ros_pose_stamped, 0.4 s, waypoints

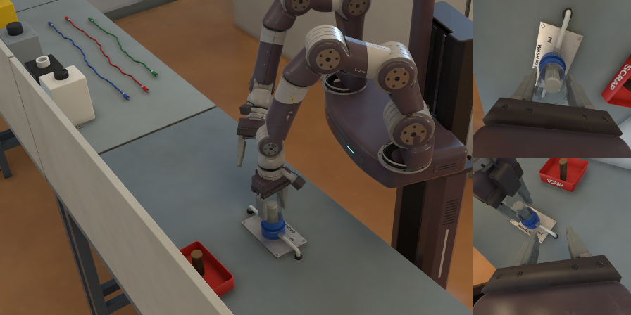R 397 -44 960, 38 64 -67, 86 -51 0, 54. L 385 102 912, 1 -1 -100, 92 39 0, 58. Base. Camera 759 1354 2082, -18 -78 -60, -96 27 -7
right_pose: {position: {x: 0.3971, y: -0.0441, z: 0.9605}, orientation: {x: -0.796, y: -0.451, z: -0.351, w: 0.201}}
right_gripper: {position: 0.0541}
left_pose: {position: {x: 0.3848, y: 0.1016, z: 0.9117}, orientation: {x: 0.554, y: 0.833, z: -0.001, w: 0.004}}
left_gripper: {position: 0.0581}
base: {forward: 0.0000, left: 0.0000, turn_left: 0.000}

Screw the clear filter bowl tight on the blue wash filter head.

right_pose: {position: {x: 0.3972, y: -0.0441, z: 0.9605}, orientation: {x: -0.796, y: -0.451, z: -0.351, w: 0.201}}
left_pose: {position: {x: 0.3843, y: 0.1019, z: 0.9111}, orientation: {x: 0.129, y: 0.992, z: -0.003, w: 0.006}}
base: {forward: -0.0001, left: -0.0001, turn_left: 0.000}
